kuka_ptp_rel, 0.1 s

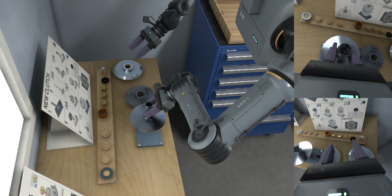R joints 57 77 -110 125 19 -30 -112, 450 -265 200, 77 29 -57, 35 -94 0, 58. L joints 52 25 -101 109 -23 -84 -56, 421 23 127, 70 1 -71, 2 -100 0, 38. Torso joints 649. Base. Camera 526 782 1073, -9 -65 -75, -99 10 3

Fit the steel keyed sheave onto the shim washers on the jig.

L: PTP_REL {A1 0.82, A2 -0.76, A3 -1.98, A4 -1.22, A5 0.82, A6 0.83, A7 1.05}
L: GRIP(32.0)
